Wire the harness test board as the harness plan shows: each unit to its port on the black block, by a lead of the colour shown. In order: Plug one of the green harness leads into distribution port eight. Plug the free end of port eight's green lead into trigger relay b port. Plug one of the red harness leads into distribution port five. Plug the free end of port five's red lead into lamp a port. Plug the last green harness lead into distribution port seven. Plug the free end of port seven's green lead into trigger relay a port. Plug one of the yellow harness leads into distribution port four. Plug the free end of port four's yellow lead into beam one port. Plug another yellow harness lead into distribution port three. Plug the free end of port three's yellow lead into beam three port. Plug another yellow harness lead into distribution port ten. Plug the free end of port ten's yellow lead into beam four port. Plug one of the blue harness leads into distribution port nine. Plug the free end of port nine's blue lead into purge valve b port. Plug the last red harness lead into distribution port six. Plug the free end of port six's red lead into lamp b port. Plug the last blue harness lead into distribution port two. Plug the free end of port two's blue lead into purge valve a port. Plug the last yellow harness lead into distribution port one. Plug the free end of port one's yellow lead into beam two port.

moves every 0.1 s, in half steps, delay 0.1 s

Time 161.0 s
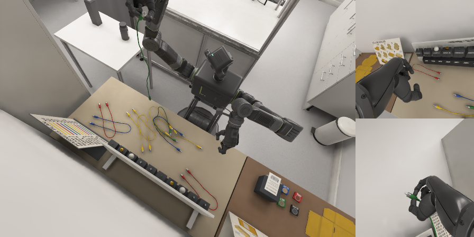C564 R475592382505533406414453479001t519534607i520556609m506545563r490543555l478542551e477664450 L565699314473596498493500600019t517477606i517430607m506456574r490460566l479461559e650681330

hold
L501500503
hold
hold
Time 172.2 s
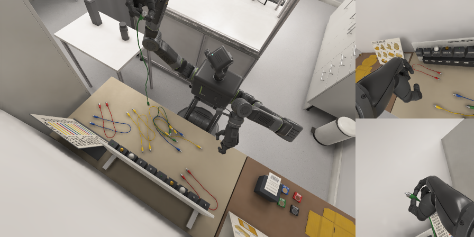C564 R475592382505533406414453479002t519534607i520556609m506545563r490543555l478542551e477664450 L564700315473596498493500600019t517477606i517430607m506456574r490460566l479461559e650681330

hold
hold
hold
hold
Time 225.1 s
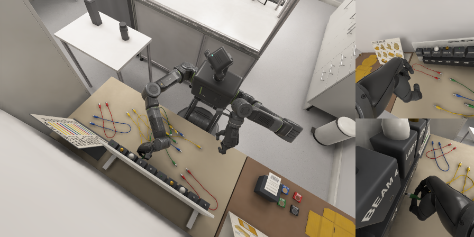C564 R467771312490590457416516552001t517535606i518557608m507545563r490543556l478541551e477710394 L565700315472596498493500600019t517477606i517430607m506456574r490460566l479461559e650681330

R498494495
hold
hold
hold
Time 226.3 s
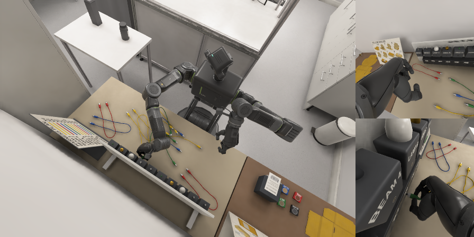C564 R467771311490590457416516552001t517535606i518557608m507545563r490543556l478541551e477710394 L565700315472596498493500600019t517477606i517430607m506456574r490460566l479461559e649681330

R496496494
R495496490
R494494487
R494494485
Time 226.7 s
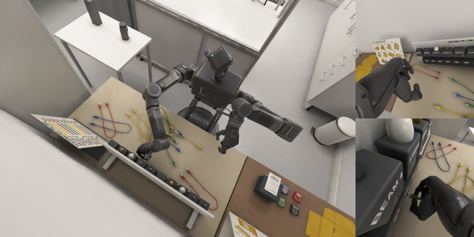C564 R467771311490590457416516553001t516535606i518557608m507545563r490543556l478541551e478710393 L565700315472596498493500600019t517477606i517430607m506456574r490460566l479461559e649681330

R493496485
R493496485
R495496490
R495496490497498501500
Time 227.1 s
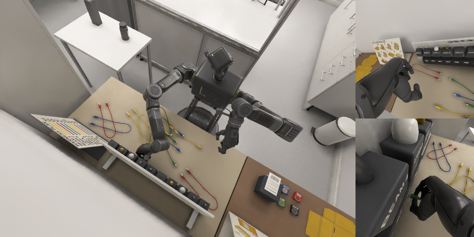C564 R466771310490590457416516553001t516535606i518557608m507545563r490543556l478541551e479711392 L565700315472596498494500600019t517477606i517430607m506456574r490460566l479461559e649681330

hold
hold
hold
hold
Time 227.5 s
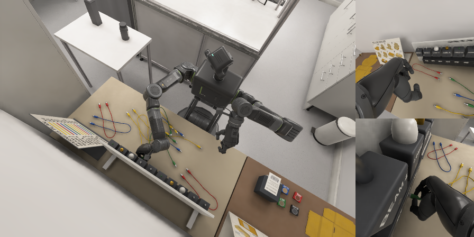C564 R466771310490590457416516552001t516535606i518557608m507545563r490543556l478541551e479711392 L565700315472596498493500600019t517477606i517430607m506456574r490460566l479461559e649681330

hold
hold
R498496495t504518489i504481487
R499496497t503511494i503489492m500499503r500499502l500499501
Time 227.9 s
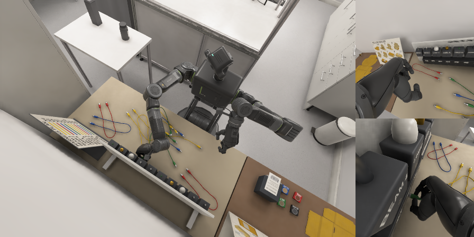C564 R466771310490590457416516552001t516535606i518557608m507545563r490543556l478541551e479711393 L565700315472596498493500600019t517477606i517430607m506456574r490460566l479461559e649681330

R500496500t502500500i500501498m500498507r500498506l501498506
R501496503t501493501i498508499m499500508r500497509l501498505
R501496504t501492502i495508499m499500506
R503494510t500492502i497507500m500500505r500499505l500500502
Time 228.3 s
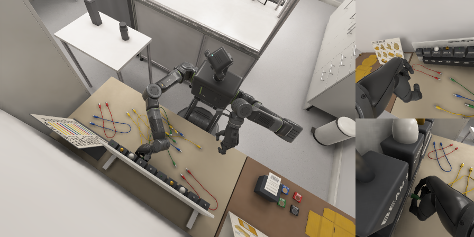C564 R466771309490589456416516552009t518530606i519564608m506544571r490540564l479539556e478710393 L565700314473596498493500600019t517477606i517430607m506456574r490460566l479461559e649681330

R510476520500496500500t500497500i499502500r500500502
R520456534499490502500l500500502
R532438555499484504500t500501499
R541436571499476504500l500500502
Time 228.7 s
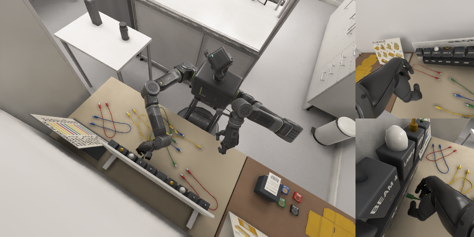C564 R470765315491589456413515547013t518527606i517567608m507544574r490540566l478539558e474705398 L565700314472596498493500600019t517477606i517430607m506456574r490460566l479461559e650681330

R551442573499468504500
R557454562498464506500
R558472539498460506500
R557486520498460506500l501500500
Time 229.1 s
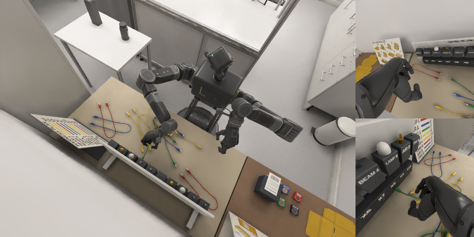C564 R480756327498588453404512527012t518528606i518567608m507544574r490540566l478539559e468698410 L565700315472596498493500600019t517477606i517430607m506456574r490460566l479461559e650681330

R557498501496458505500
R556502492496458507500
R555506483496458507500
R553512480496460505500e503504492
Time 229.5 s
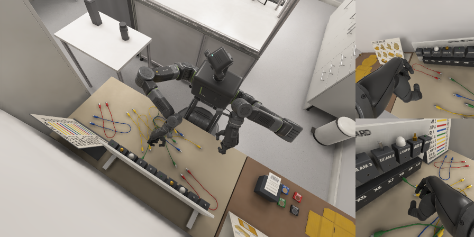C564 R491756325507587452400508499012t518528606i518567608m507544574r490540566l479539559e467698411 L565700314472596498493500600019t517477606i517430607m506456574r490460566l479461559e649681330

R553516474494460504500e504504489
R553518474494458504500
R552522471494458506500
R551524469494460504500
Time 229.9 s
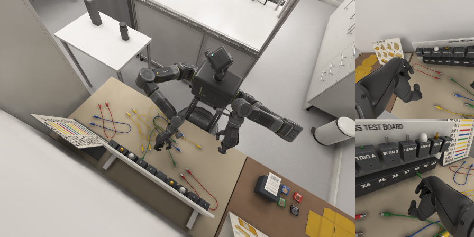C564 R501760320517586452404504473012t518528606i518567608m507544574r490540566l479539559e468699409 L565700314472596498493500600019t517477606i517430607m506456574r490460566l479461559e650681330

R552532467494460504500
R548538466494462504500
R538542471495472502500
R526540475496482501500
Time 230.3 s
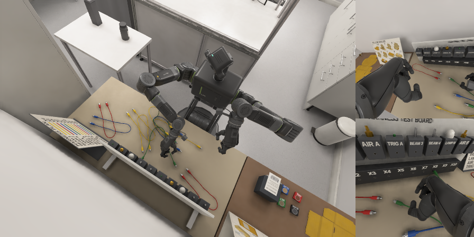C564 R510767313526585455413500451012t518528606i518567608m507544574r490540566l479539559e469704404 L565700314472596498493500600019t517477606i517430607m506456574r490460566l479461559e650681330

R513526486497490501500
R504512493
hold
hold
